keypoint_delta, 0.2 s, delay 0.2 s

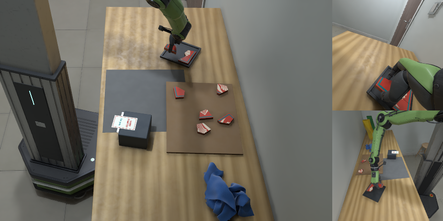R 89 1166 1362, -20 98 2, 24 3 97, 22, tips 15 21 124, 15 73 125, 6 44 68, -10 41 61. Base. Camera 1231, 4 77 64, 100 -6 0

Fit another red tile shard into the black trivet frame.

R500518501504501514496500485t501504499i500496499m500500500r500500501 B500500500
